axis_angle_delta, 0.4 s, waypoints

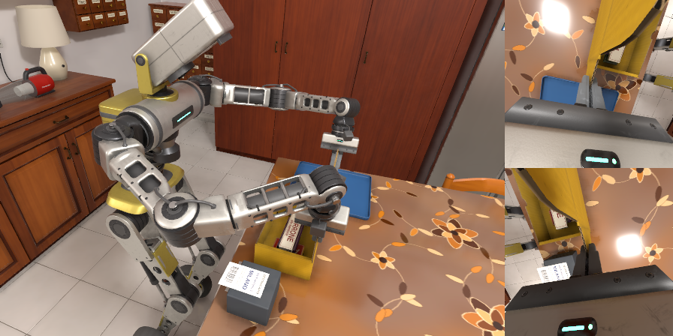R 563 -160 208, 2 31 -95, 100 -2 2, 2. L 565 155 209, 1 -30 -95, -100 -1 -1, 2. Base. Camera 567 -735 751, -25 80 -54, 94 33 4

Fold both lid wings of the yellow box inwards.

right position: -0.9 0.1 0.0; rotation: 0.04 0.01 -1.00 12.5; gripper: 0.0
left position: -0.9 -0.2 0.0; rotation: -0.04 0.00 1.00 12.7; gripper: 0.0
base: 0.0 0.0 0.0
